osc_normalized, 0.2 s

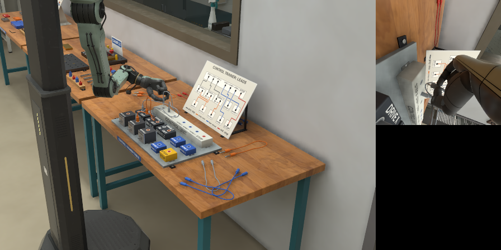R 523 170 101, 8 -89 -45, 100 8 1, 0, tips 24 42 129, 25 66 131, 8 54 75, -14 52 67. Base. Camera -572 -1848 1078, 47 76 -44, 85 -52 1

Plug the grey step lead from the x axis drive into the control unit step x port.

[-0.007, -0.002, -0.053, -0.017, -0.004, -0.002, 1.00, -0.006, -0.003, 0.003, 0.006, -0.006, -0.006, 0.000, 0.000, 0.000, 0.000, 0.000, 0.000, 0.000, 0.000, 0.000]
